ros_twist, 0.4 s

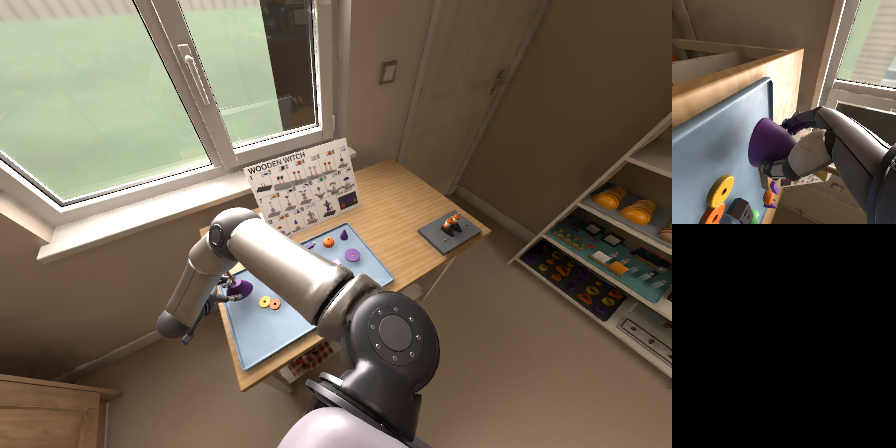R 506 -192 70, -34 -61 -72, 88 -48 0, 43, tips 13 10 105, 20 67 106, 5 65 105, -8 34 51. Base. Head -61 49. Camera 89 -70 721, 31 -58 -75, -88 -48 0

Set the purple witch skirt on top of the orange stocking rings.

twist: {linear: {x: -0.178, y: -0.108, z: 0.037}, angular: {x: 0.00, y: 0.00, z: 0.00}}
gripper: {position: 0.029}
thumb: {thumb_x: 0.000, thumb_y: 0.000, thumb_z: 0.000}
index: {index_x: 0.000, index_y: 0.000, index_z: 0.000}
middle: {middle_x: 0.000, middle_y: 0.000, middle_z: 0.000}
ring: {ring_x: 0.000, ring_y: 0.001, ring_z: -0.004}
cmd_vel: {linear: {x: 0.000, y: 0.000}, angular: {z: 0.000}}
head: {pan: 0.00, tilt: 0.00}
